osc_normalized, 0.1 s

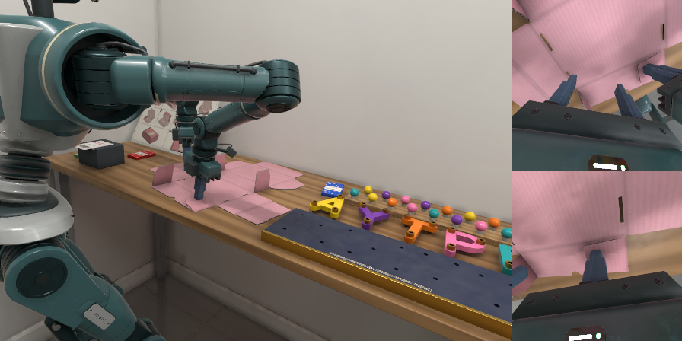R 348 -103 22, 1 17 -99, 0 -99 -17, 0. L 394 19 75, -4 -10 -99, -60 -79 11, 71. Base. Camera -203 -842 408, 69 65 -31, 70 -71 7

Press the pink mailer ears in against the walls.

[0.000, 0.000, 0.000, 0.000, 0.000, 0.000, 1.00, 0.061, -0.021, 0.000, 0.017, -0.017, -0.208, -0.67, 0.000, 0.000, 0.000]
